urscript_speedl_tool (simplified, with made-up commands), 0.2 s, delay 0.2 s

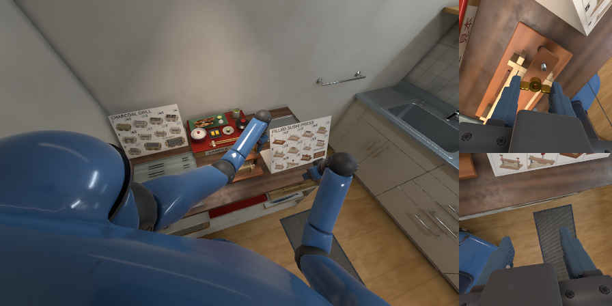R 375 613 327, 12 93 34, 94 -21 25, 64. L 150 692 539, 0 100 1, 60 1 -80, 41. Base. Head 24 54. Camera 1716, 0 81 59, 100 0 0

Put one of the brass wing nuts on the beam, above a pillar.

right: speedl(in_tool([0.000, 0.000, 0.000, 0.00, 0.00, 0.00]), a=5)
right: rq_move(81)
left: speedl(in_tool([0.005, 0.003, 0.013, 0.00, 0.00, 0.00]), a=5)
left: rq_move(172)
set_base([0.000, 0.000, 0.00])
set_head([0.00, 0.00])
